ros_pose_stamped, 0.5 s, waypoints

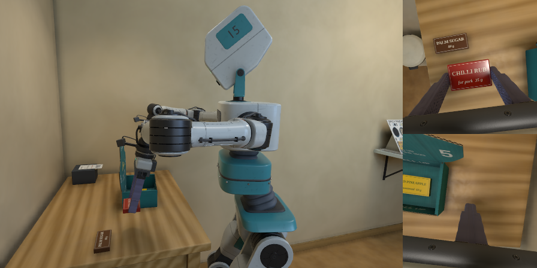R 504 -275 142, 17 4 -98, 25 -97 0, 0. L 441 188 105, 24 7 -97, 29 -96 0, 85. Base. Camera 211 947 468, 0 -99 -16, -100 -1 2
right_pose: {position: {x: 0.5039, y: -0.2746, z: 0.1418}, orientation: {x: -0.988, y: -0.124, z: -0.089, w: 0.009}}
right_gripper: {position: 0.0000}
left_pose: {position: {x: 0.4413, y: 0.1879, z: 0.1053}, orientation: {x: -0.982, y: -0.145, z: -0.123, w: 0.018}}
left_gripper: {position: 0.0847}
base: {forward: 0.0000, left: 0.0000, turn_left: 0.000}

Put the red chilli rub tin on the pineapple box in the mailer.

right_pose: {position: {x: 0.5040, y: -0.2748, z: 0.1415}, orientation: {x: -0.988, y: -0.124, z: -0.089, w: 0.009}}
left_pose: {position: {x: 0.4450, y: 0.0664, z: 0.1099}, orientation: {x: -0.983, y: -0.137, z: -0.122, w: 0.018}}
left_gripper: {position: 0.0830}
base: {forward: 0.0001, left: 0.0001, turn_left: 0.000}
